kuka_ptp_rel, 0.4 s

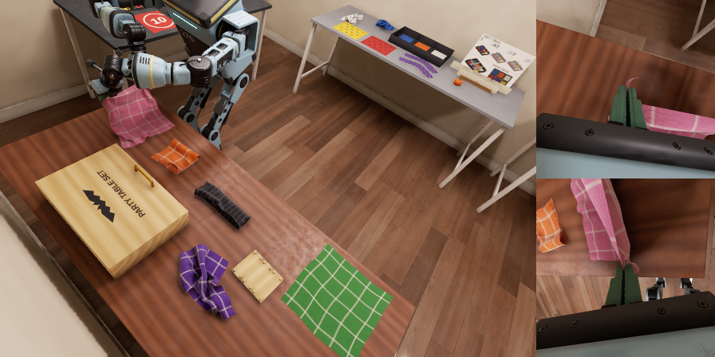R joints 112 19 -87 110 76 -71 90, 451 50 147, 16 37 -92, 6 -93 -36, 2. L joints 114 22 -87 65 102 -64 -47, 663 62 154, 16 -47 -87, -99 -10 -12, 2. Torso joints 402. Base. Camera 1093 1149 1005, -57 -30 -76, -63 75 19

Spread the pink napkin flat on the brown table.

R: PTP_REL {A1 -1.64, A2 4.44, A3 -2.40, A4 2.64, A5 -1.96, A6 2.70, A7 -1.25}
R: GRIP(0.6)
L: PTP_REL {A1 0.52, A2 -4.64, A3 -4.64, A4 -2.28, A5 -1.56, A6 2.49, A7 5.34}
L: GRIP(0.0)
